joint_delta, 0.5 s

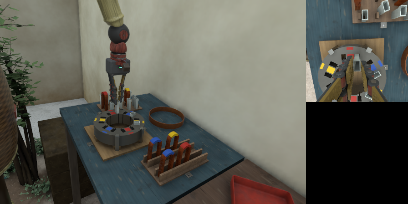R joints -2 30 39 88 0 24 -87, 574 21 151, 0 0 -100, 100 0 0, 15. Torso joints 424. Base. Camera 245 -685 509, 55 72 -42, 82 -56 10

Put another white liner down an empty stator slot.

R500543508472503481497510
